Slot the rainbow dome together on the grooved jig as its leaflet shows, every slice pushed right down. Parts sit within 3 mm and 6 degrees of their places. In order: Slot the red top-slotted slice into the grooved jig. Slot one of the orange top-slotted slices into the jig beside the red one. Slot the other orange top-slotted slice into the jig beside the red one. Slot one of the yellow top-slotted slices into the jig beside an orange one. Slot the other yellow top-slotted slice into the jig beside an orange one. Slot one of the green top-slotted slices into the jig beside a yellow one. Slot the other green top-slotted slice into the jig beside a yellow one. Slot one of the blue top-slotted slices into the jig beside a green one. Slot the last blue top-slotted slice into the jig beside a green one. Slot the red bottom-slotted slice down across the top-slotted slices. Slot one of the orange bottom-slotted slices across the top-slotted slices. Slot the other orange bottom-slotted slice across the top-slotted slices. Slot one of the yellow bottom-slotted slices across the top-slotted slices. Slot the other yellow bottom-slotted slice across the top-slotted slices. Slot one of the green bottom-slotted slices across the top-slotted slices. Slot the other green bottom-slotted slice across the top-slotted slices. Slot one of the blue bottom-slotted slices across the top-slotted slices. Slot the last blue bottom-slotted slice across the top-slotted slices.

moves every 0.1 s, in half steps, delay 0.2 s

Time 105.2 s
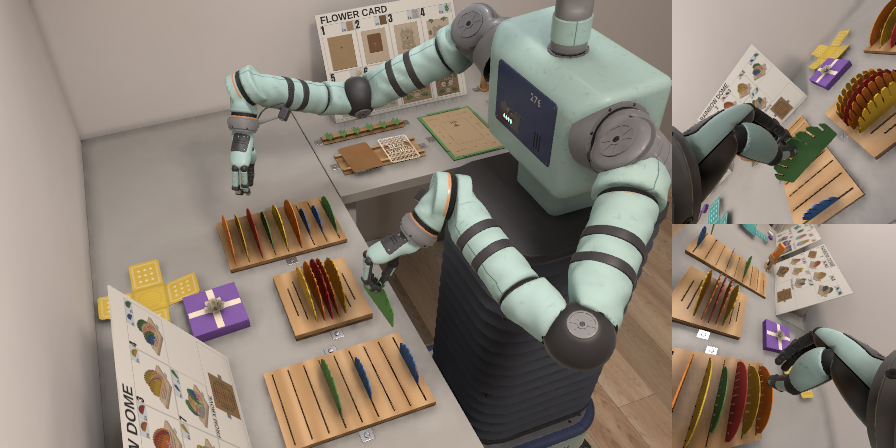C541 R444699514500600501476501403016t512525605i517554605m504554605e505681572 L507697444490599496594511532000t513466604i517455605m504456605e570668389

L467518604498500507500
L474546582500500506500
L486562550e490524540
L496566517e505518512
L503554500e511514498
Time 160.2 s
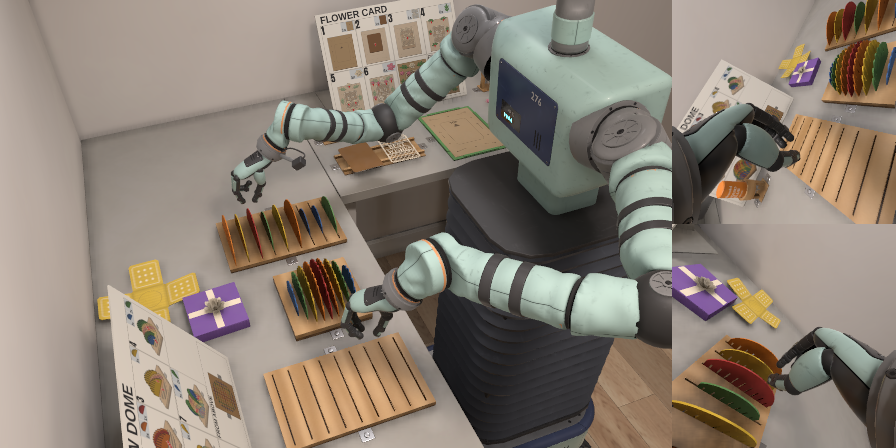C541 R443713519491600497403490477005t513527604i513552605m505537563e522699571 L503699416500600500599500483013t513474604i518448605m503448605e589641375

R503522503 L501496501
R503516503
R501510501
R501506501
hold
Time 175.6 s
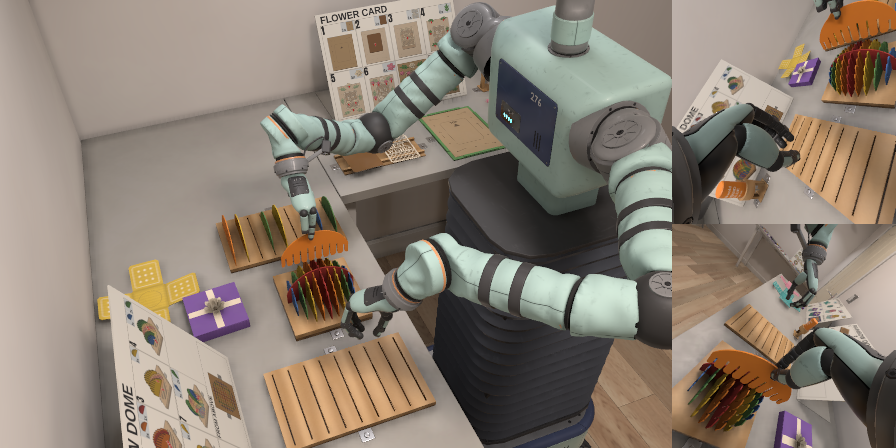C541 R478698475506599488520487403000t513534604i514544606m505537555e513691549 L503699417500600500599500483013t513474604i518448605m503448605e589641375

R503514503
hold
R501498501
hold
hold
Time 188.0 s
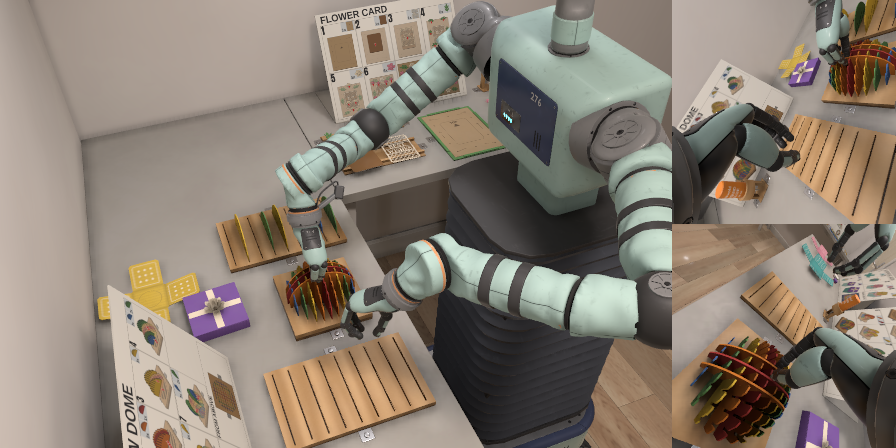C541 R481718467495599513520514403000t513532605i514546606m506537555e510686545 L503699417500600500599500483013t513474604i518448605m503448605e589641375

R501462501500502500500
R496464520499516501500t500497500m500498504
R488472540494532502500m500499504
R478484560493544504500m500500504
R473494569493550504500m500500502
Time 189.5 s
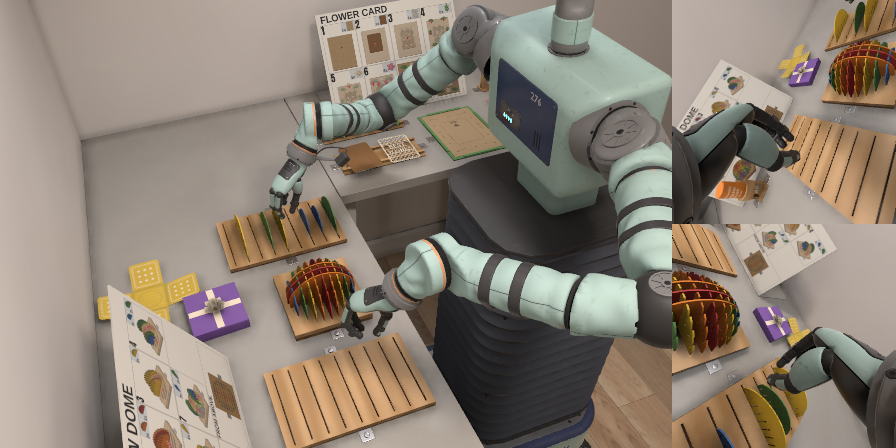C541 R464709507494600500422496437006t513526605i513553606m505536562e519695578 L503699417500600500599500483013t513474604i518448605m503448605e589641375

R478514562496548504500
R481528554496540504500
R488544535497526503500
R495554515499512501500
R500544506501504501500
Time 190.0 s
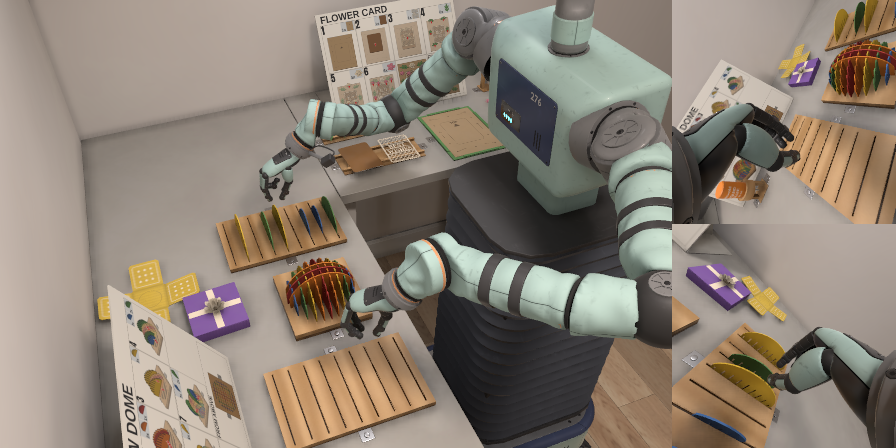C541 R457714523491600497403490477006t513526605i513553606m505536562e527700583 L503699417500600500599500483013t513474604i518448605m503448605e589641375

R501528501
R503514500
hold
hold
hold
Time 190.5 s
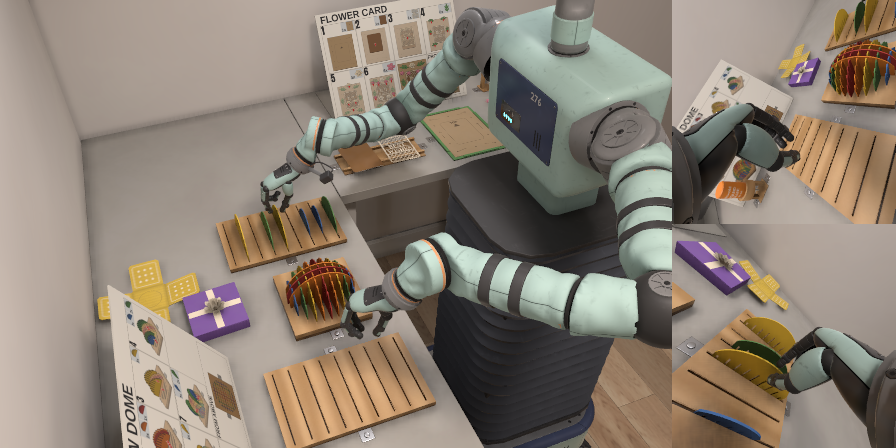C541 R457724524490599498403490480006t513526605i513553606m505536562e531703584 L503699417500600500599500483013t513474604i518448605m503448605e589641375

Rt500506500i501493500
hold
Rt500506499i501492499
Rt500506500i501494499
R501490501t500502499
R501476501t500506498i501494498m501500498
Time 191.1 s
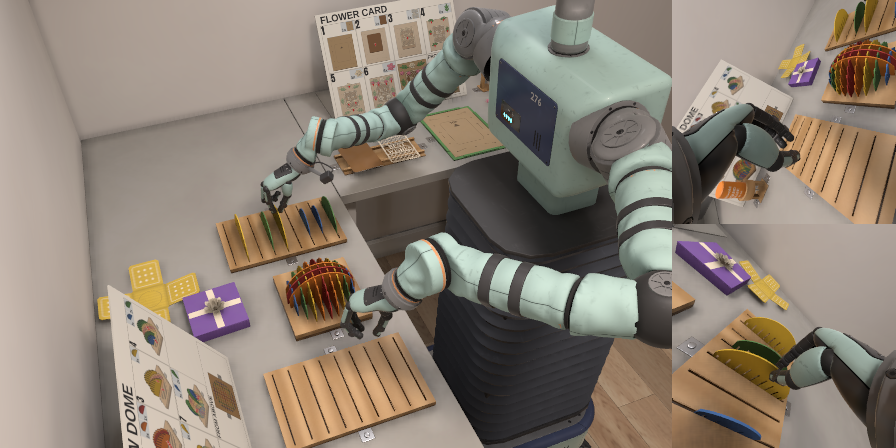C541 R457724524490599498403490480000t513532605i514545606m505536562e531703584 L503699417500600500599500483013t513474604i518448605m503448605e589641375

R501456501i501493497m501500497
R503434500t501508498i501493498
R503412497500496500500m500500497
R505394490500490500500m500500497e456472483
R513406478500478500500i501492497
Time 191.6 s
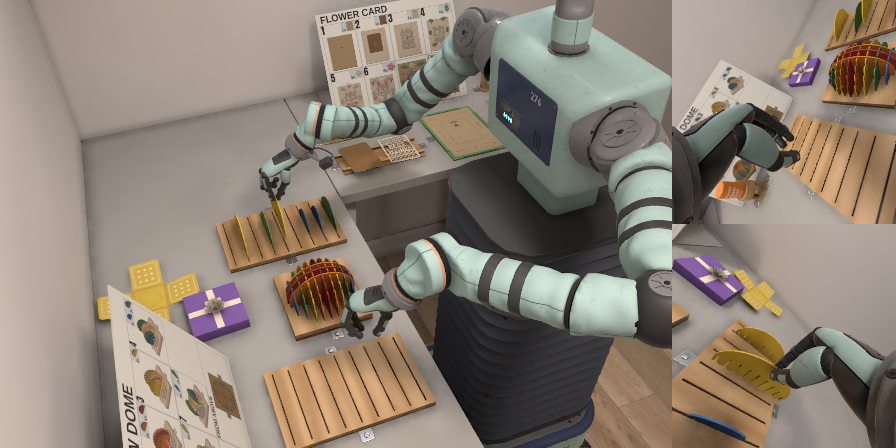C541 R457712524490599497403490479000t513534605i514544606m506536560e528701583 L503699417500600500599500483013t513474604i518448605m503448605e589641375

R519442462500462500500m500500498
R523474453500450500500
R523490450499448499500
R524496449499448499500i501493498m500501499
R524496449499446499500
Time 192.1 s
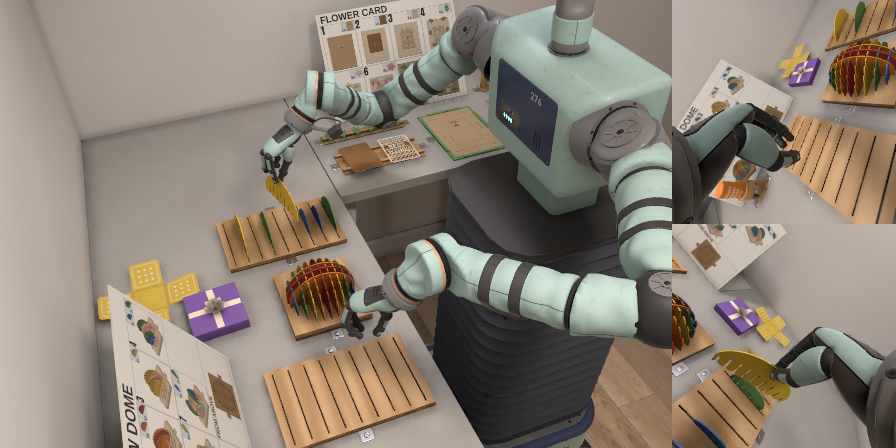C541 R461696515491599495414490449000t513534605i514544606m506536556e520695580 L503699417500600500599500483013t513474604i518448605m503448605e589641375

R524498449497446500500
R523498448497446500500e487494477
R524498449497448500500e485494468
R524498449499448501500e482490468
R524498449500448500500e480486465
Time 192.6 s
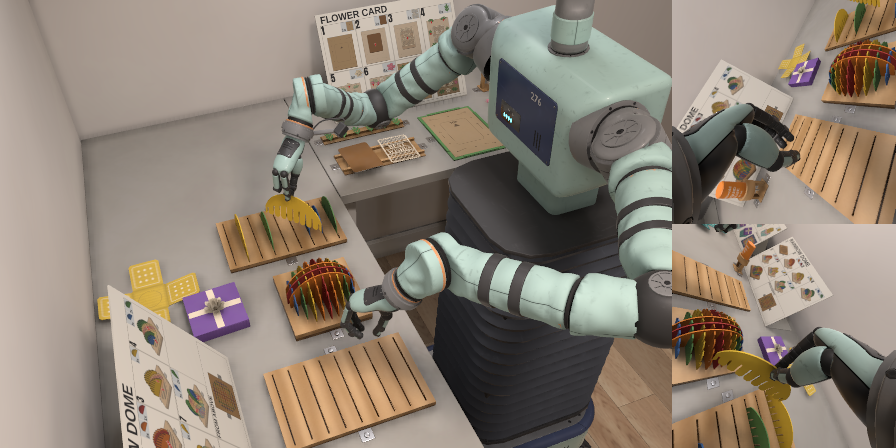C541 R467695500495599490450489414000t513534605i514544606m506537555e516692577 L503699417500600500599500483013t513474604i518448605m503448605e589641375

R523496450499448499500e479484458
R521496452499450499500
R520498456499454501500
R518500463497462500500
R516504470499470499500
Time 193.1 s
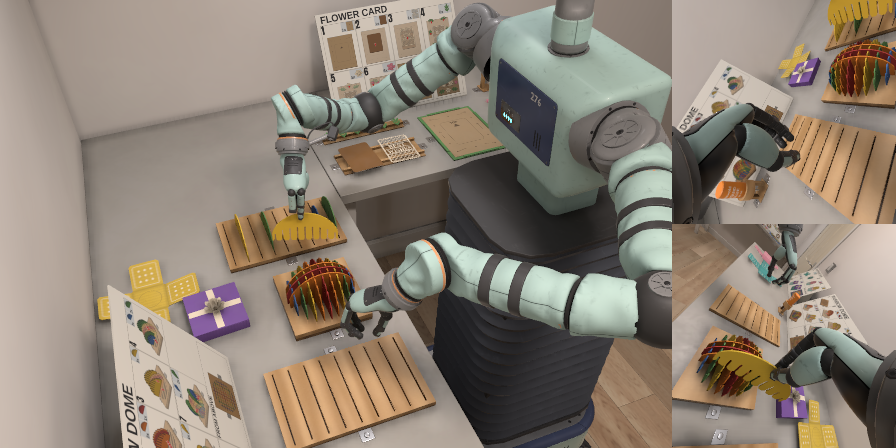C541 R474696486501599489497489401000t513534605i514544606m506537555e510688567 L503699417500600500599500483013t513474604i518448605m503448605e589641375

R513508481500478500500
R508514491500486500500
R504512496499494501500
R503504500
R501500501500500500500
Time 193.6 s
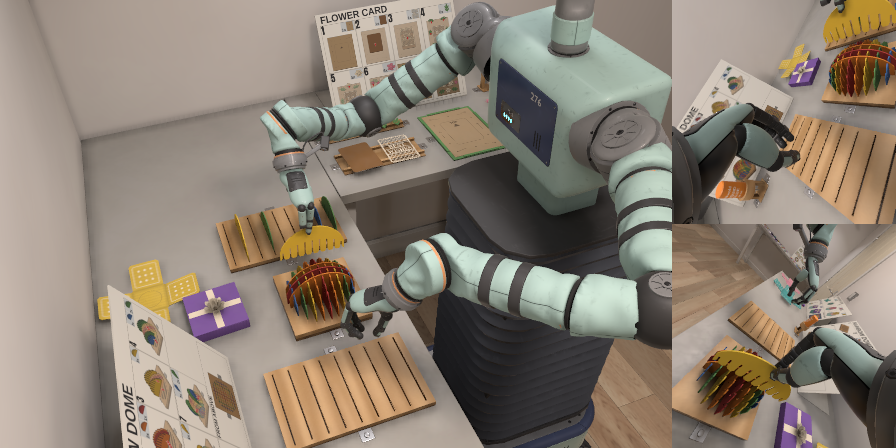C541 R477699479503599489520489403000t513534605i514544606m506537555e508686559 L503699417500600500599500483013t513474604i518448605m503448605e589641375

hold
hold
R501500501503500497500
R501506499504498496500
R502516496504498496500
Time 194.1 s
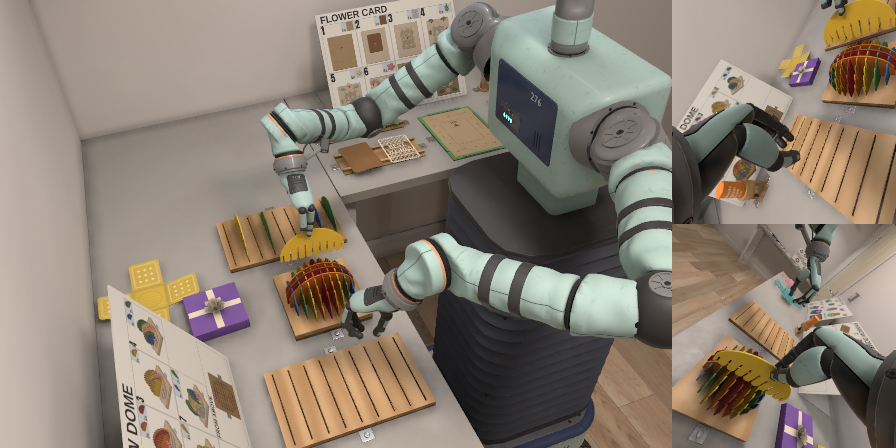C541 R477700479504599489520489403000t513534605i514544606m506537555e509687559 L503699417500600500599500483013t513474604i518448605m503448605e589641375

R503522497503500497500
R503518500501500499500
R501512501
R501506501
hold
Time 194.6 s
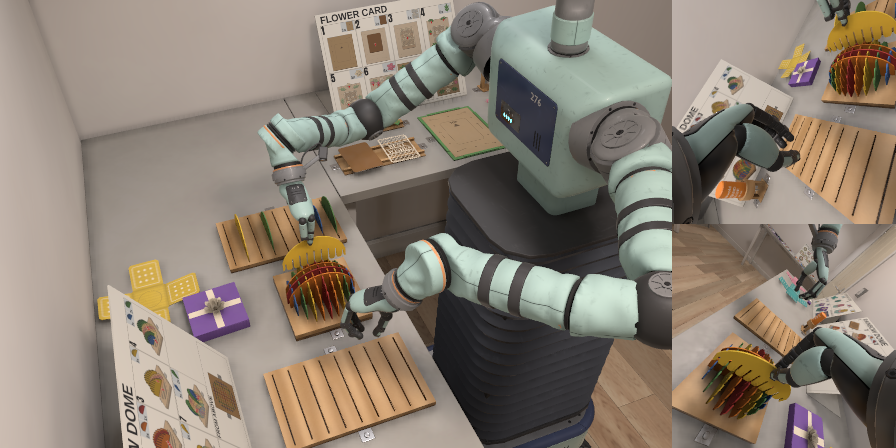C541 R477705478507600493521491403000t513534605i514544606m506537555e509687557 L503699417500600500599500483013t513474604i518448605m503448605e589641375

hold
hold
R501506504496500498500
R501518507492500497500
R499526508488500495500
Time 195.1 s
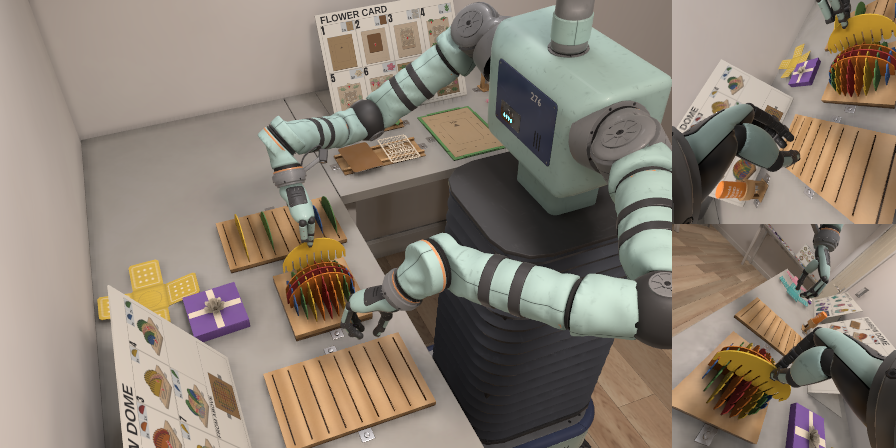C541 R477706478507599492521491403000t513534605i514544606m506537555e509687557 L503699417500600500599500483013t513474604i518448605m503448605e589641375

R498530507485500495500
R501528504487500498500e524524494
R503520503489500499500
R503516503490500501500
R503516503490500501500
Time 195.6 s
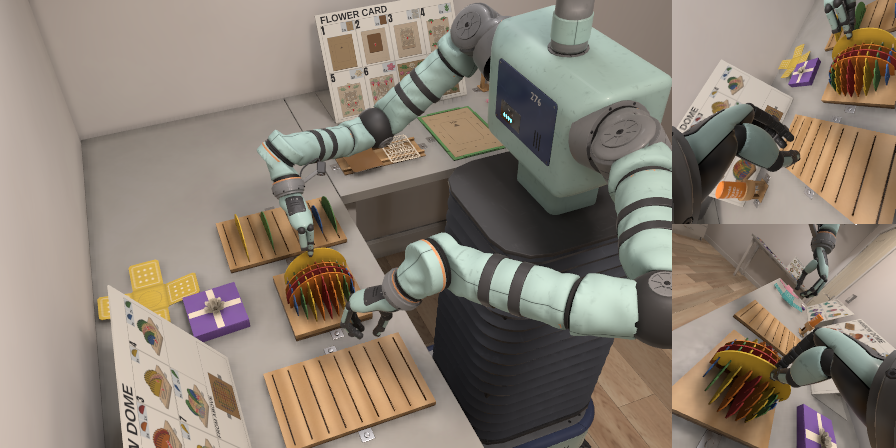C541 R477713479511598481521479404000t513534605i514544606m506537555e515693558 L503699417500600500599500483013t513474604i518448605m503448605e589641375

R501516501492500499500
R501516501492500499500
R501516501492500499500
R503514503494500500500t501506498i501495498
R503506503
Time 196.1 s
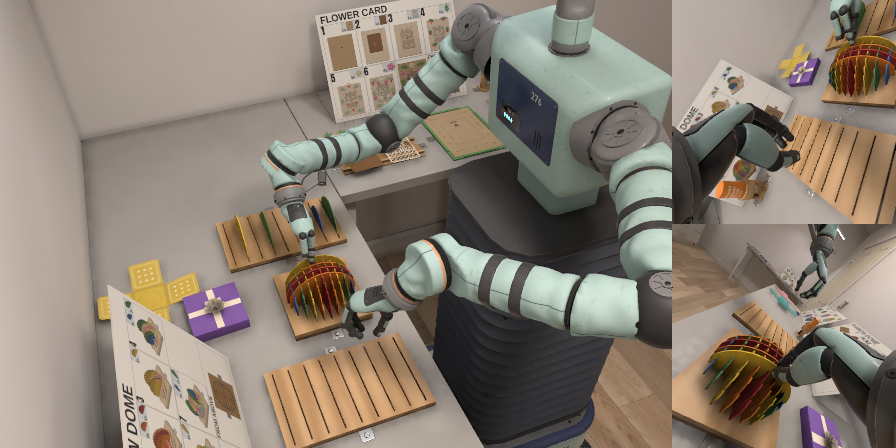C541 R477719478511595472520470407000t513537604i514541605m506537555e519697558 L503699417500600500599500483013t513474604i518448605m503448605e589641375

R501500501i501494498
hold
hold
hold
R501496501t501505498i501494498
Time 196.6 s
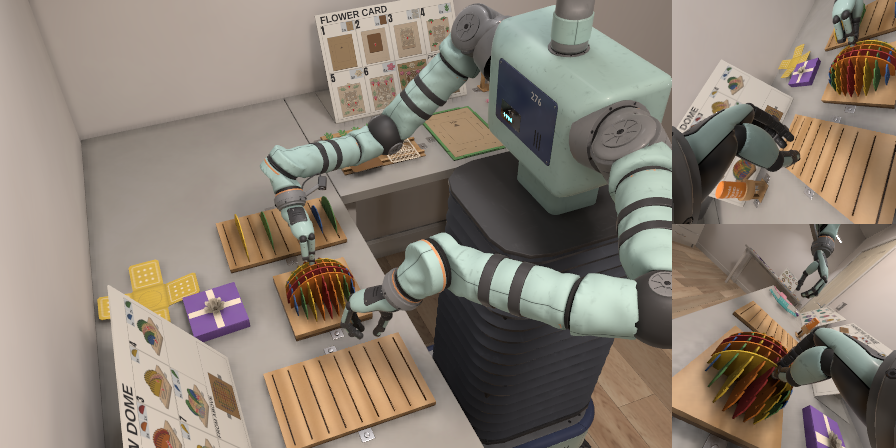C541 R477720478511595471520469407000t513536604i514543606m506537555e520698557 L503699417500600500599500483013t513474604i518448605m503448605e589641375

R501494501t500502499i500498499
R503494503t500501500i500501500
R503494503t501501499
R501486504t501500499i500502500
R501478507t501499499i500503500
R499468508t501496500i499509501m500500501
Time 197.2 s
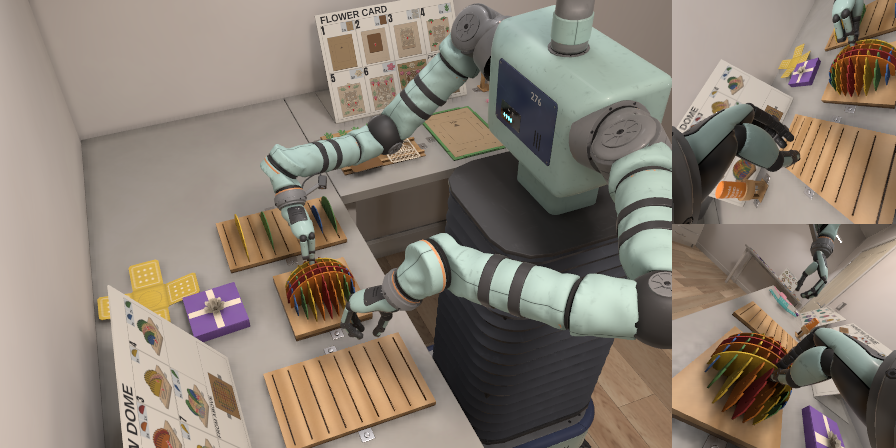C541 R477720478511595471520469407000t512532605i514544606m506537555e520698558 L503699417500600500599500483013t513474604i518448605m503448605e589641375

R496462511500504500500t500494500i498512499m500499504
R484464522501516499500m500500505
R472472532503532497500i500504498m500500504
R463484540506544498500t500499500i500501500e510510526
R459492544506550498500i500498500m500500501
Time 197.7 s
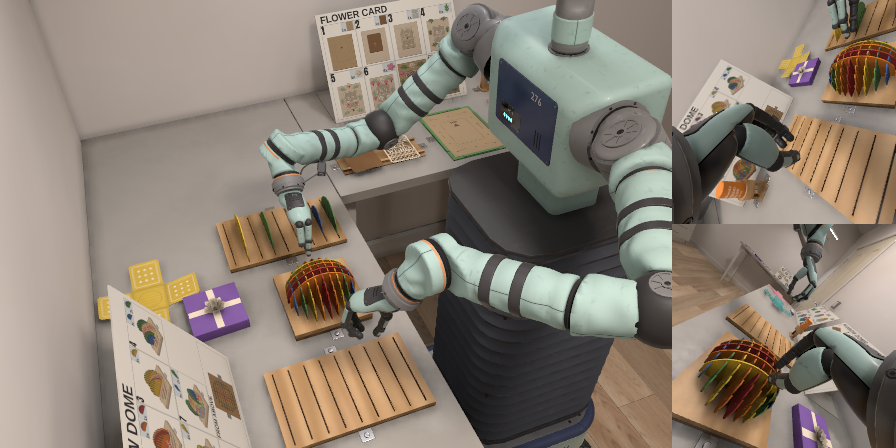C541 R475712481510595471515470406005t513527604i513552605m506537559e518696561 L503699417500600500599500483013t513474604i518448605m503448605e589641375

R457496546506552498500m500500501
R456496544509552498500i500499500
R456496544509554498500m500500501
R456496544506554498500e510506505
R456498544507552496500e507506496
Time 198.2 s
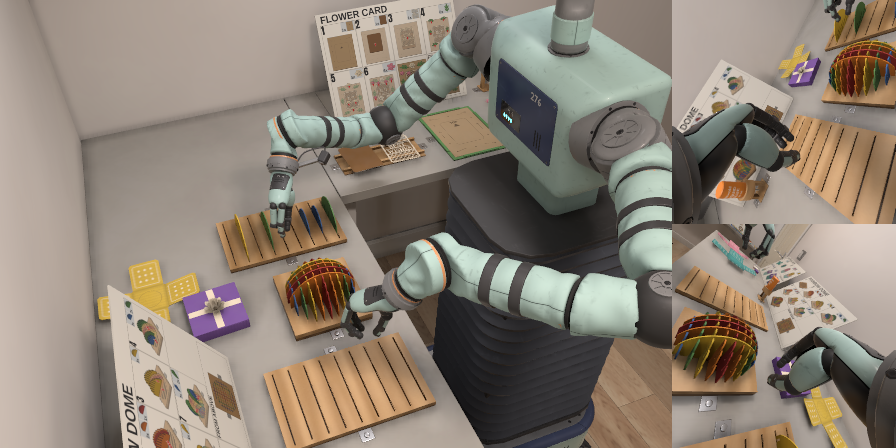C541 R463710493500597475469476408006t513526604i513552605m506537561e520698569 L503699417500600500599500483013t513474604i518448605m503448605e589641375

R455496543509554498500
R455496543509554498500
R455496543509554498500
R455496543509554498500
R456500541509552498500
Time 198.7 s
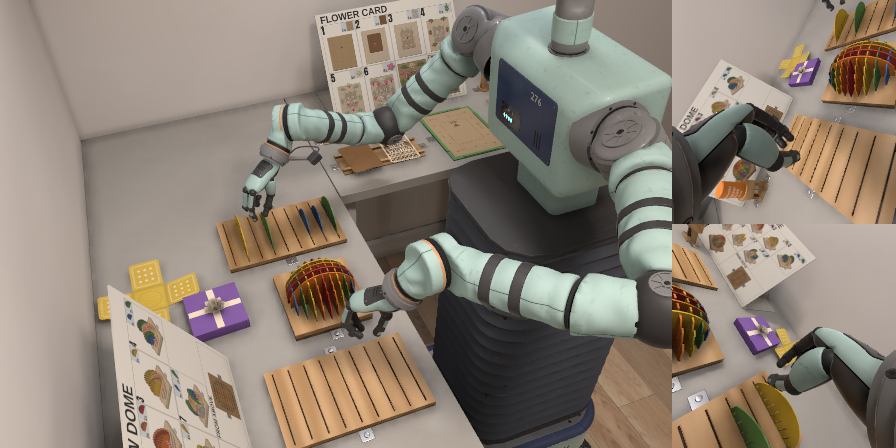C541 R449710505493598484427484434006t513526604i513552605m506537562e522699569 L503699417500600500599500483013t513474604i518448605m503448605e589641375

R459510539509548498500
R465524533507542499500
R479542521506528500500
R492554509504514502500
R500546506503504500500
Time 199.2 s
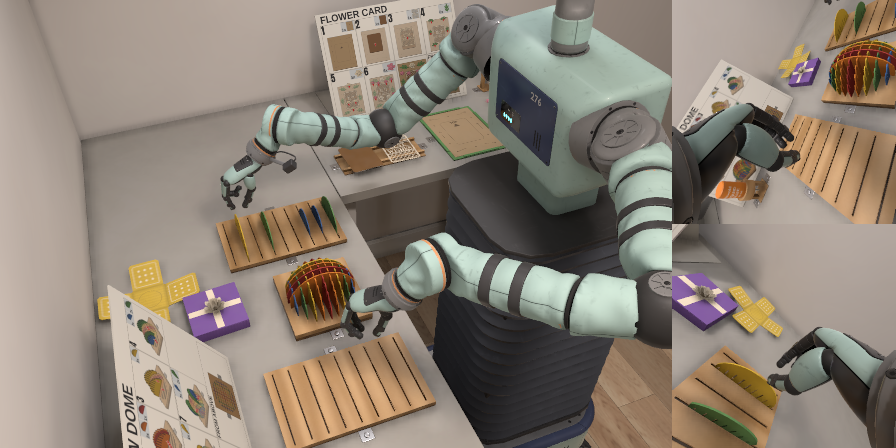C541 R437713516490599495404489474006t513526604i513552605m506537562e520698564 L503699417500600500599500483013t513474604i518448605m503448605e589641375

R503530503
R503514500
hold
hold
R501496501
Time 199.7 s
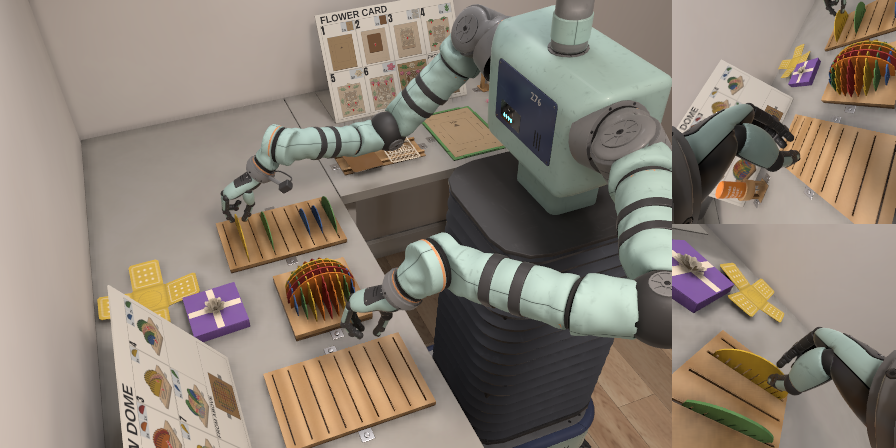C541 R436724517490599497403490480006t513526604i513552605m506537562e522700564 L503699417500600500599500483013t513474604i518448605m503448605e589641375

Rt500502500i500498500
Rt500504500i501495500
Rt500504500
Rt500504500i501495500
Rt499504500i500495500
Rt499504500i500495500
